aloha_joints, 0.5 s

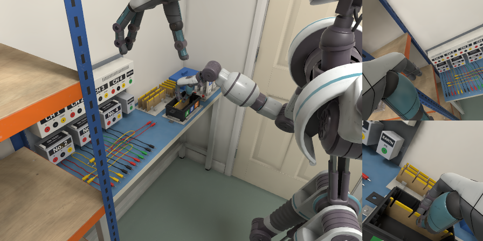R joints 11 29 19 114 24 -70 11, 595 -518 880, 15 -4 -99, 95 -25 16, 1, tips 21 47 153, 29 69 155, 6 69 155. L joints 13 141 36 130 112 -56 65, 495 152 1416, 0 0 -100, -100 0 0, 119, tips 21 14 152, 30 -130 154, 6 -130 154. Torso joints 525. Base. Camera 273 730 1651, 20 -79 -58, -96 -28 4
[0.226, 2.458, 0.623, 2.262, 1.946, -0.971, 1.142, 1.00, 0.021, 0.014, 0.152, 0.030, -0.130, 0.154, 0.006, -0.130, 0.154, 0.190, 0.514, 0.325, 1.994, 0.417, -1.214, 0.196, 0.01, 0.021, 0.047, 0.153, 0.029, 0.069, 0.155, 0.006, 0.069, 0.155, 0.525, 0.000, 0.000, 0.000]

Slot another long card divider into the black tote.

[0.226, 2.458, 0.623, 2.262, 1.946, -0.971, 1.142, 1.00, 0.021, 0.013, 0.152, 0.030, -0.130, 0.154, 0.006, -0.130, 0.154, 0.191, 0.515, 0.325, 1.995, 0.417, -1.216, 0.196, 0.07, 0.021, 0.044, 0.153, 0.029, 0.072, 0.155, 0.006, 0.072, 0.155, 0.525, 0.000, 0.000, 0.000]
